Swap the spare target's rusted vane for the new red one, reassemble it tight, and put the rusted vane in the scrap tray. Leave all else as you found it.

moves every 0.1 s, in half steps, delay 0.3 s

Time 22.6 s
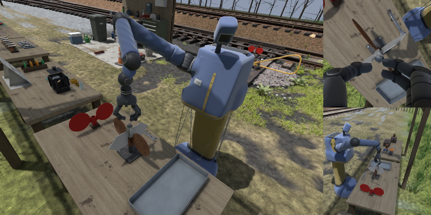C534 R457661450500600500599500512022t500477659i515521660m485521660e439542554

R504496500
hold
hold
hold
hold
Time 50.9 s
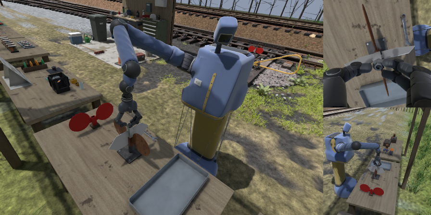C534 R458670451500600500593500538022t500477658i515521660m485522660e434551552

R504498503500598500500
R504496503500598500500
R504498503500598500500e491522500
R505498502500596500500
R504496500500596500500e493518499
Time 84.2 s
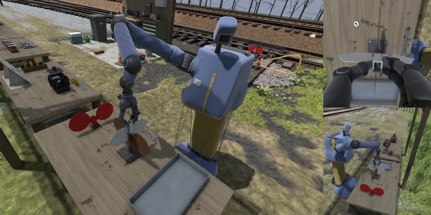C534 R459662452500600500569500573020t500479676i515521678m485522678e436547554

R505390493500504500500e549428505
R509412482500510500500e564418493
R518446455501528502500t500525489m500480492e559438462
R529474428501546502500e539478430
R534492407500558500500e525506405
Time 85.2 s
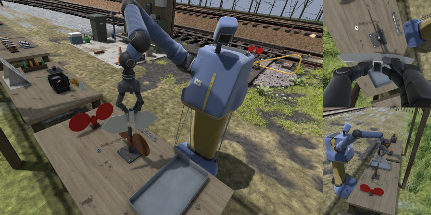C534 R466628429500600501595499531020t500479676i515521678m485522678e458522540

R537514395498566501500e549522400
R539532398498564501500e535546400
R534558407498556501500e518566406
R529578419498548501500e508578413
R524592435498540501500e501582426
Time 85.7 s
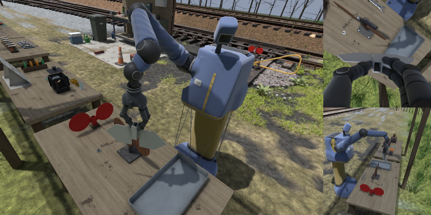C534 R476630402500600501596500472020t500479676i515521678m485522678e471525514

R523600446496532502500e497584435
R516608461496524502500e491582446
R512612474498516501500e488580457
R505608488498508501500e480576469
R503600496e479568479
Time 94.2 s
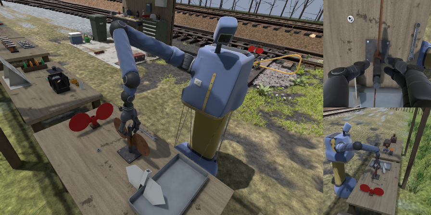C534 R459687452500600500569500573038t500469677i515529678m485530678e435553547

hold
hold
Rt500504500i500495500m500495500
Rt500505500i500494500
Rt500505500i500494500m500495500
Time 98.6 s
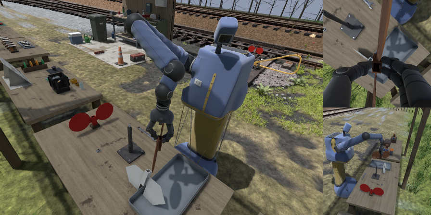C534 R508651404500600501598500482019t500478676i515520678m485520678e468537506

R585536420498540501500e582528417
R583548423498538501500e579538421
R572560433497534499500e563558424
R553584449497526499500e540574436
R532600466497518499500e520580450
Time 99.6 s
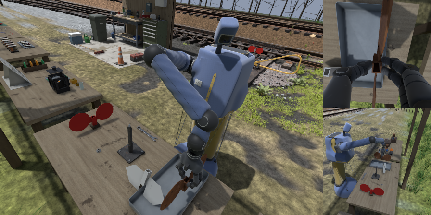C534 R541689372500600502574501433019t500478676i515520678m485520678e496565466

hold
hold
hold
hold
hold
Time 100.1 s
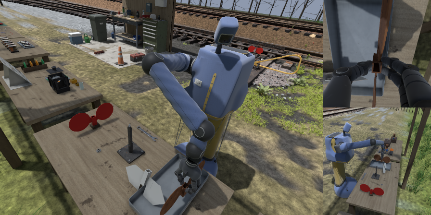C534 R541699372500600500574500433019t500478676i515520678m485520678e494574463

hold
Ri500478492m500479491
hold
R499490503
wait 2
R501492502
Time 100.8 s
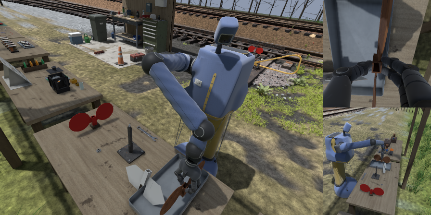C534 R541699372500600500574500433019t500478676i515520678m485520678e493574463

hold
R501496502
R504512503499498498500
R507530501499496498500
R507542501497496499500
R509542500497496499500
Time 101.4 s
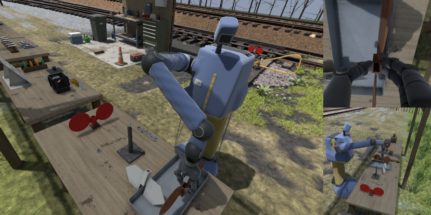C534 R541699372500600500574500433019t500478676i515520679m485520678e493575463

R505532502497496499500e497526495
R505518502e500518496
R502510504e500516496
R501512502t500520492i500483494m500484494e499512498
R500506500t500507498i500494498m500494498
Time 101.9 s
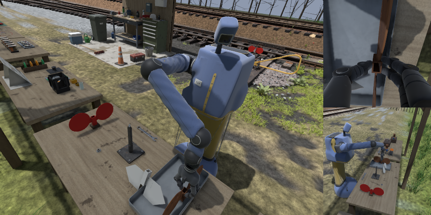C534 R542711372501600499577498436019t500478676i515520679m485520678e492582462

Rt500499500i500501500m500501500
R501498502t500498500i500502500m500502500
Rt500497500i500503500m500503500
Rt500496500i500504500m500504500
Rt500490500i500511499m500510500
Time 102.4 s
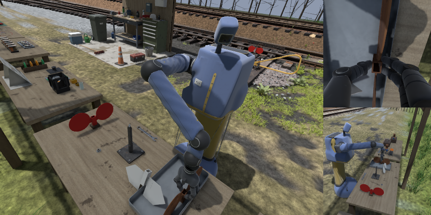C534 R542713372501600499577498436021t500477677i515521679m485521678e492584461

Rt500493500i500509499m500508500
hold
Ri500502500
hold
hold
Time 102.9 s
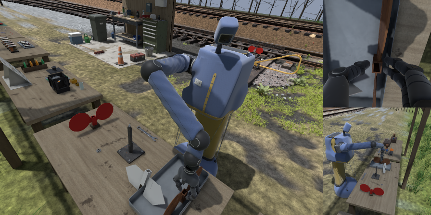C534 R542714372501600499577498436039t500468677i515530678m485530678e492584461

Ri500499500
hold
R503496501
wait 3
R501472502
R501440502
R500404500e501446515
R498386505t500501500m500499500e501434520
R482380522t500504499i500497499m500496499e484426535
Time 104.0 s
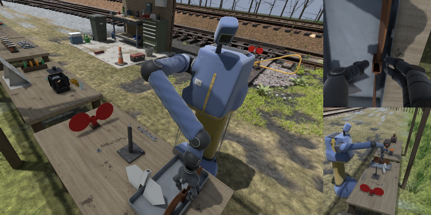C534 R542712372501600499577498436042t500467677i515531678m485531678e492583462

R459392543t500501500i500499500m500499500e460430551
R434418564t500504499i500496499m500496499e436444565
R416434582t500499500i500499500m500501500e418454578
R408448590e413462585
R407452593t500499501e417464590
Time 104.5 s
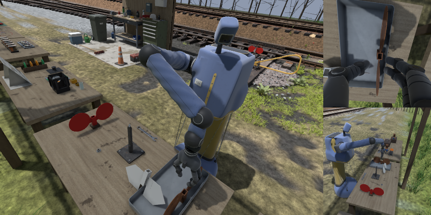C534 R538685376501600498577498436038t500469676i515530678m485529678e487565470

R409452592e424466594
R409454592e428470598
R407458593e432474601
R406462593e436478601
R403466593e440482603
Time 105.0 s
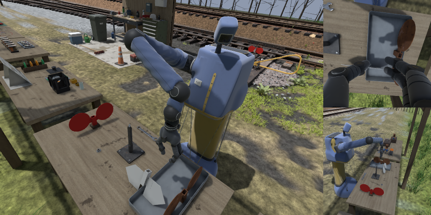C534 R515670399502600497577497436038t500469677i515529678m485530678e465553494

R405472592e446486603
R404476594e448492606
R404480594e451496609
R404484594e457500606
R404488594e461504606
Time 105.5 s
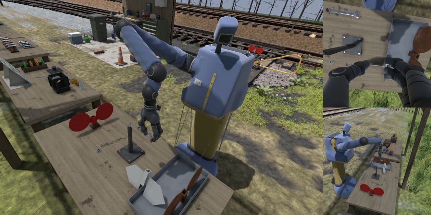C534 R489661423502600498577497436038t500469677i515529678m485530678e448546523

R402492595e464508607
R403496593e469512605
R403500593e472516601
R405502592e476520596
R401506589e480522595
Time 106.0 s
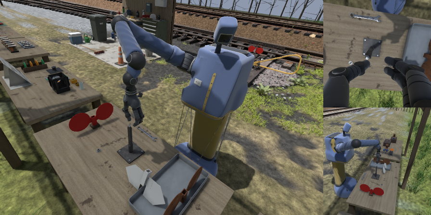C534 R463657448502600498577497436038t500469677i515529678m485530678e437546554

R400512587501502502500e483526588
R399516588e485528583
R398520586504502503500e486532576
R399526584504502503500e489534568
R399532579502504504500e490536561
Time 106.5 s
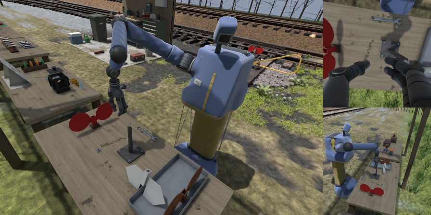C534 R436659472502600498577497436038t500469677i515529678m485530678e431551581

R399536576502504504500e491536554
R399540575502504504500e492534546
R398544573502504504500
R399546570502504504500
R406544567502504504500e492536524
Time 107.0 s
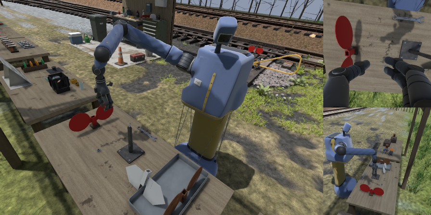C534 R408667494502600499575498434038t500469677i515529678m485530678e428559600

R412540561502504504500e493530517
R435528545e495518509
R458518528e495516503
R481506512
hold
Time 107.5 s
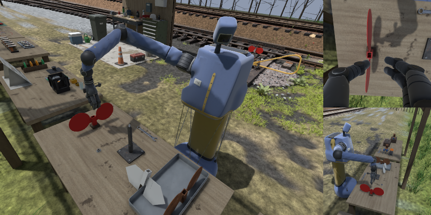C534 R382680513501600500573499431038t500469677i515529678m485530678e426568609

hold
R504496500
hold
hold
hold
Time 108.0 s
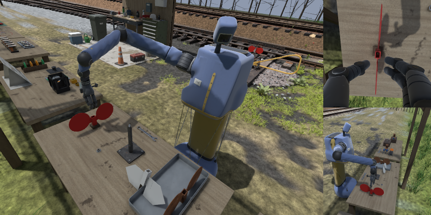C534 R376683517500600500573500431038t500469677i515529678m485530678e426569610

hold
hold
R505496497
hold
R504496498
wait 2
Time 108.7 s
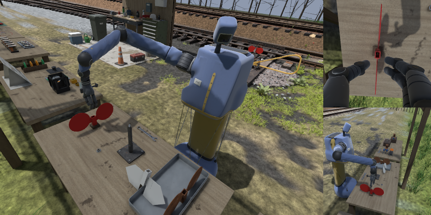C534 R376683517500600500573500431038t500469677i515529678m485530678e426569610

R504518500
R504544500
R504570500
R504582500
R504580500e485552492
R503568501e486558498
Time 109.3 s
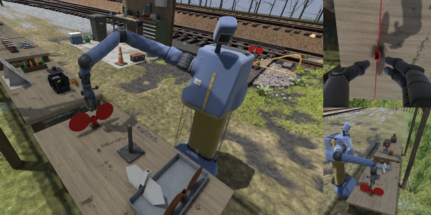C534 R376689516500600500573500431038t500469677i515529678m485530678e425572609

R504550500e488554504
R503534501e491546504
R503514501e495530503
R503502501
hold
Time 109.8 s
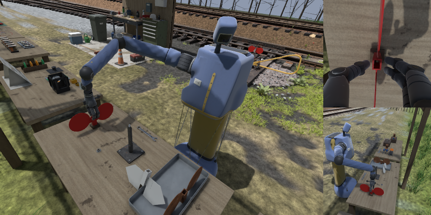C534 R377708516500600500573500431038t500469677i515529678m485530678e422584608

Rt500505499i500497500m500496500
Rt500506499i500496500
R503498501m500495500
Rt500504500i500496500m500496500
Rt500504500i500496500m500496500
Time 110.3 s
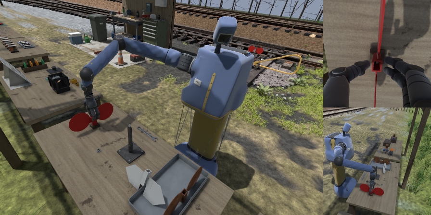C534 R377709516500600500573500431034t500471677i515528678m485528678e421587609

Rt500504500i500496500m500496500
Rt500499500i500496500m500496500
Ri500501500m500495500
Rt500509497i500494498m500494498
Rt500521492i500487495m500487495
Rt500528488i500480493m500481492
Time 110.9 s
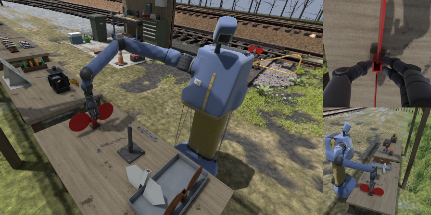C534 R377709517500600500573500431024t500476677i515522678m485522678e421587609

Rt500526489i500481493m500481492
Rm500480492
R504498498i500481493
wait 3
R503486501
R503468501
R502440499
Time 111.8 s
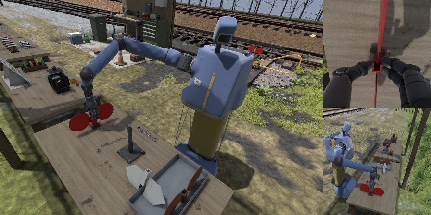C534 R377710517500600500573500431020t500479676i515521677m485521678e421587609

R504412498
R504386500e510456502
R505364497
R513358491500496500500
R526366485502490499500
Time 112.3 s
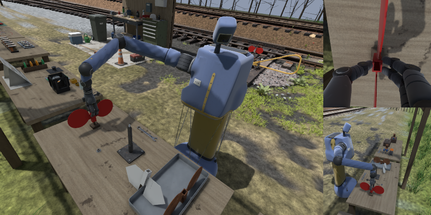C534 R377698517500600500573500431020t500479676i515521677m485521678e422584611

R548382472502478499500e513444480
R568398457503466501500e516434474
R588414448503458501500e514440471
R599430442502454499500e512448465
R600442440499452498500e515446463
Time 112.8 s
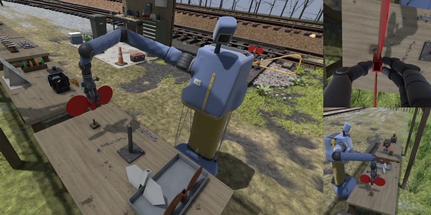C534 R384666512500600500580500440020t500479676i515521677m485521678e426571612

R600444440499452498500e530418456
R600444440500450500500e538406450
R603442438500450500500e531424449
R603452433501452497500e520450446
R601462428501452497500e516462438
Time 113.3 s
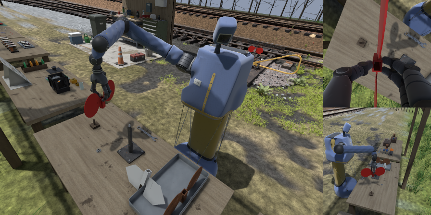C534 R408651497499600500598501478020t500479676i515521677m485521678e431553604

R600470422499452498500e516468432
R601476419499452498500e515472426
R598484418499454498500e516476419
R596492415499456498500e517480413
R595494413499456498500e520482410
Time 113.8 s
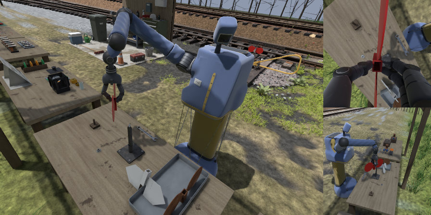C534 R434642479499600501597501522020t500479676i515521678m485521678e438537588

R595494413499456498500e523484411
R585496420497460499500e524488417
R576496429497466499500e522492427
R551500455497474499500e513500449
R527508478499482498500e500508473
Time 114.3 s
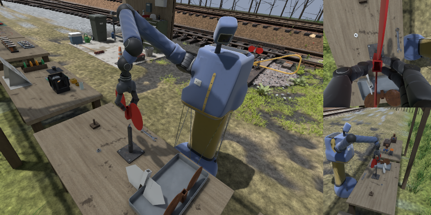C534 R459642456500600501580500559020t500479676i515521678m485521678e445530564

R501512502e490514498
R487512513497498499500e486516512
R488506512e488512512
Re495506503
hold
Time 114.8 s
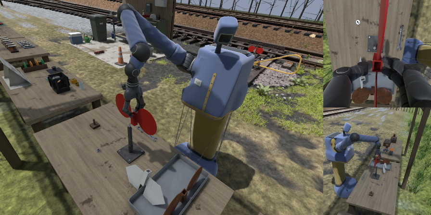C534 R467646448500600501569499572020t500479676i515521678m485521678e448529552

hold
hold
hold
hold
hold
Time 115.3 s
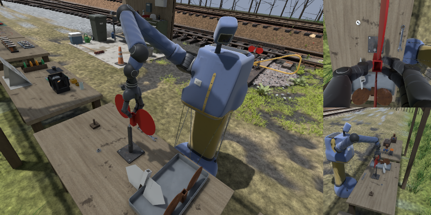C534 R466647449500600500569500573020t500479676i515521677m485521678e446530554

hold
R491492504502500499500
R478494509
R471498510
R475502508
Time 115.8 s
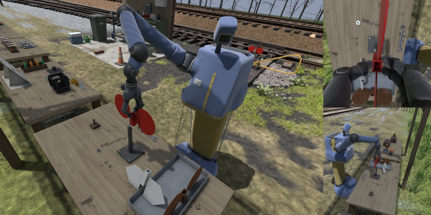C534 R465647449500600500569500573020t500479676i515521678m485521678e446530554

R485510505
R496518502
R504520500
R504516500e496512488
R504512500e497510490
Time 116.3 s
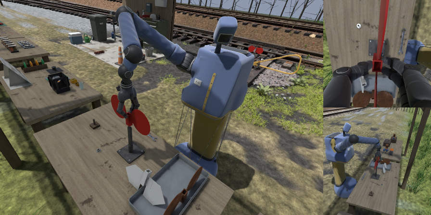C534 R459651451501600501569499572020t500479676i515521677m485521678e444533556

R503510501500500500500e496510491
R503504501e496508496
hold
hold
hold
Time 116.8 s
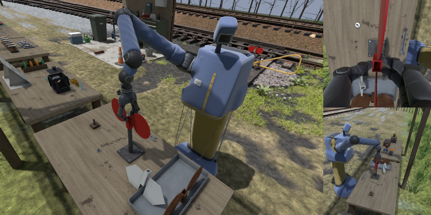C534 R459657451501600501569498573020t500479676i515521677m485521678e443535554

R503512501
R503536501
R503562501
R504572498i500480492e480544474
R504582500e480546474
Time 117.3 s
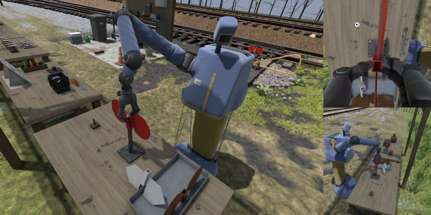C534 R459660452501600501569499573020t500479676i515521677m485521678e442537554

R504578500
R503574501e466576486
R501566502e465580488
R501550502500500500500e478554491
R503528501
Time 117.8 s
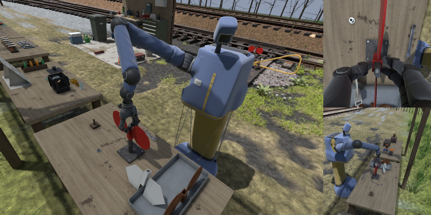C534 R459682451501600502569498573020t500479676i515521677m485521678e437548548

R504514500
R504514500t500519492i500485495m500485495
R503508501t500507498i500495499m500495499
Rt500499500i500501500m500501500
Rt500498500i500502500m500502500
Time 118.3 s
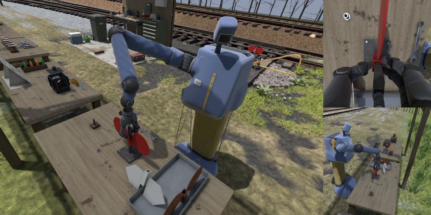C534 R459694451501600502569498573020t500479676i515521677m485521678e432560545

R503498501t500497500i500503500m500503500
Rt500496500i500504500m500504500
Rt500493500i500506500m500506500
hold
Ri500503500
hold
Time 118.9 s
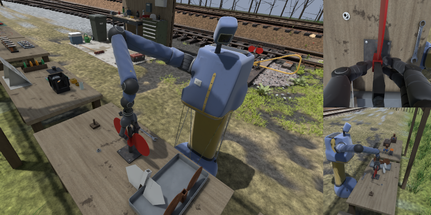C534 R459694451501600501569498573027t500475677i515525678m485525678e432561545

hold
hold
R503496501
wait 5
R503498501
hold
hold
hold
R503470501
R503438501
R502404499e517450521
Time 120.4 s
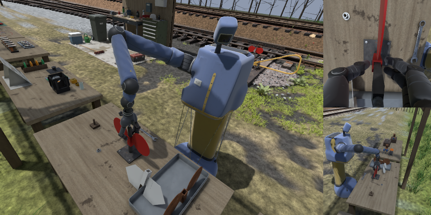C534 R459694452501600501569498573038t500469677i515529678m485530678e432561545

R504384498e523438524
R504368498e527434527
R507372496e529438522
R520396481
R539426461
